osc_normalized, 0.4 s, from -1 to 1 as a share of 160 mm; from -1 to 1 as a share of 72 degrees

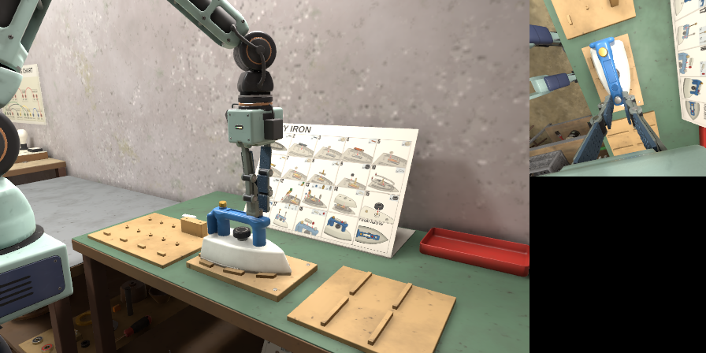R 429 -179 986, 0 0 -100, 100 2 0, 21. Base. Camera -101 -629 1204, 75 62 -23, 63 -78 -2

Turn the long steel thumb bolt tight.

[0.000, 0.000, 0.000, 0.001, -0.001, 0.513, 0.99, 0.000, 0.000, 0.000]
